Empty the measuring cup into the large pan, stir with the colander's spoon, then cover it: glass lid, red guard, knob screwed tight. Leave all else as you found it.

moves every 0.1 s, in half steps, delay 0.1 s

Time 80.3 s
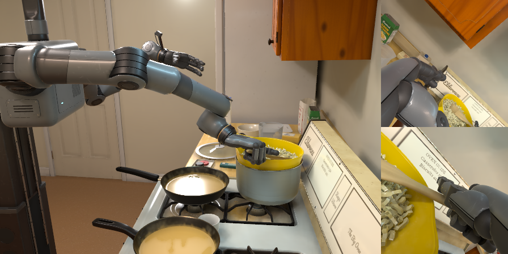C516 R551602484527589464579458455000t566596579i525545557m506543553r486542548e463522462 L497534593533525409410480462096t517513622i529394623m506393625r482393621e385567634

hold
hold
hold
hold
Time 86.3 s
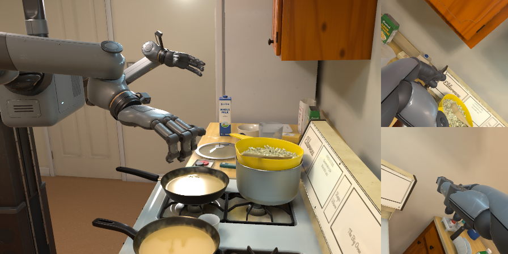C516 R492559399532591472568458440000t566595579i527581604m506585610r484579605e379501396 L497534594533525409410480462096t517513622i529394623m506393625r482393621e385567634

hold
hold
hold
hold
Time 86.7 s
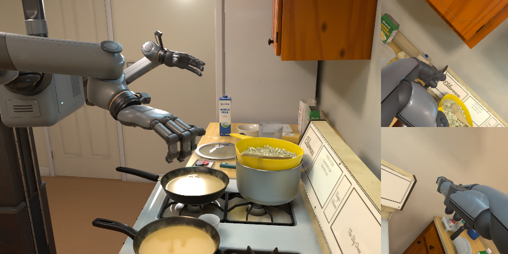C516 R492559399532591472568458440000t566595579i527581604m506585610r484579605e380501396 L497534593533525409410480462096t517513622i529394623m506393625r482393621e384567634

hold
hold
hold
hold
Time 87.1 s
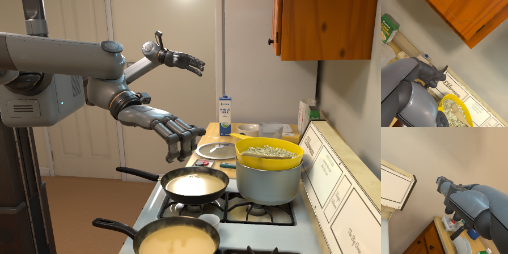C516 R492559399532591472568458440000t566595579i527581604m506585610r484579605e380501396 L497534593533525409410480462096t517513622i529394623m506393625r482393621e384567634

hold
hold
hold
hold
